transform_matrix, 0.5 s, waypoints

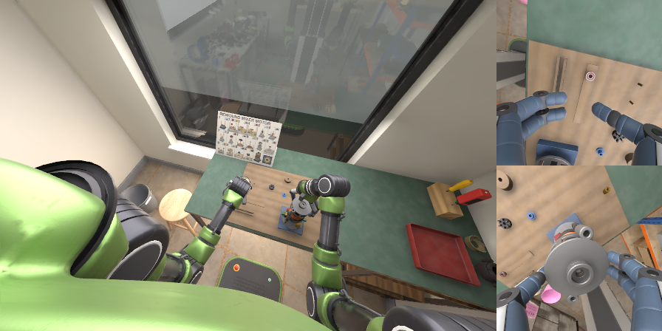R 433 -128 241, -9 -11 -99, -48 -86 14, 76, tips 0 -46 145, 12 47 147, -12 47 147. L 456 154 107, -3 -1 -100, 99 13 -3, 32, tips 0 25 130, 12 -24 130, -12 -24 131. Base. Camera 103 22 947, 54 17 -82, 29 -96 0
right matrix: 0.871 -0.483 -0.090 0.433 -0.491 -0.864 -0.107 -0.128 -0.026 0.138 -0.990 0.241; gripper: 0.076; thumb: 0.000 -0.046 0.145; index: 0.012 0.047 0.147; middle: -0.012 0.047 0.147
left matrix: -0.128 0.991 -0.030 0.456 0.992 0.127 -0.010 0.154 -0.006 -0.031 -0.999 0.107; gripper: 0.032; thumb: 0.000 0.025 0.130; index: 0.012 -0.024 0.130; middle: -0.012 -0.024 0.131
base: 0.000 0.000 0.000

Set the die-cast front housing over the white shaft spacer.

right matrix: 0.871 -0.484 -0.089 0.432 -0.491 -0.864 -0.107 -0.129 -0.026 0.137 -0.990 0.228; gripper: 0.060; thumb: 0.000 -0.027 0.144; index: 0.012 0.029 0.146; middle: -0.012 0.027 0.145
left matrix: -0.128 0.991 -0.030 0.456 0.992 0.127 -0.010 0.154 -0.006 -0.031 -0.999 0.108
